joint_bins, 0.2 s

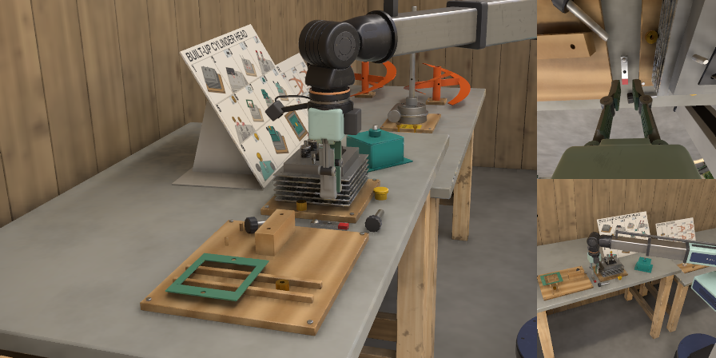R joints -57 91 191 187 0 -91 -124, 512 698 62, 0 0 -100, 1 -100 0, 19. Torso joints 604. Base. Camera 205 1755 446, 35 -88 -32, -94 -35 -4

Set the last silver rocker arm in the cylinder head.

128 125 128 128 128 131 128 51 128 128 128 128
